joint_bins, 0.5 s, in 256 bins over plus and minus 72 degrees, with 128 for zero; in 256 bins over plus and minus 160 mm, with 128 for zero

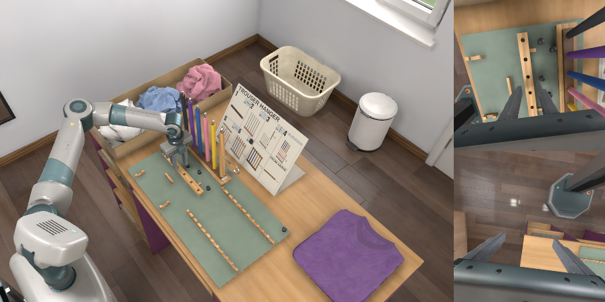R joints 31 109 -8 125 -63 99 -150, 332 -506 312, 0 0 -100, 0 100 0, 128. L joints 98 54 -108 96 93 -77 -49, 622 379 72, 1 -1 -100, 100 2 1, 40. Torso joints 657. Base. Camera 143 -552 1442, 39 49 -78, 79 -62 0

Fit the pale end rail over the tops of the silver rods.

128 128 128 128 128 128 128 255 128 128 128 128 128 128 128 80 128 128 128 128
